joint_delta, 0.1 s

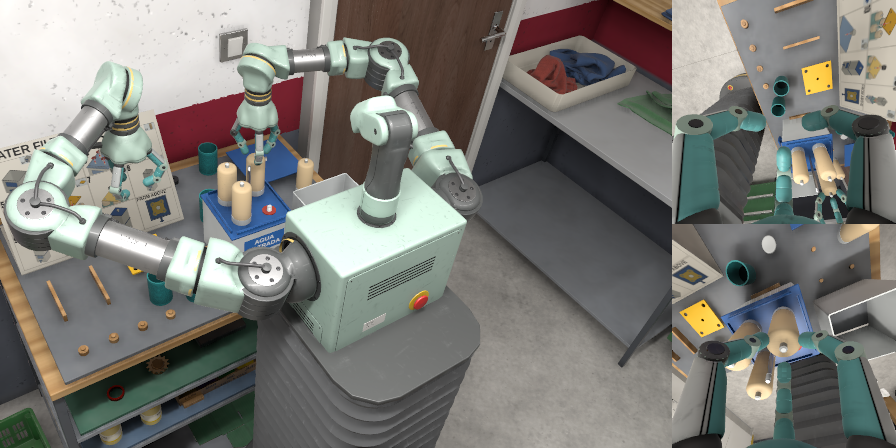R joints 109 17 -99 89 -106 105 0, 510 -42 1095, 0 0 -100, -80 -60 0, 39, tips 0 -28 147, 24 14 147, -24 14 147. L joints 108 52 -83 106 -124 135 21, 451 283 1158, 0 0 -100, 97 26 0, 43, tips 0 30 132, 26 -15 132, -26 -15 132. Torso joints 406. Base. Camera -574 601 2065, 56 -47 -68, -56 -82 11

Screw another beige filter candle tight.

R514497478498527477171501t500500500i500500500m499500500 Lt500500500i500500500m500500500 B500500500
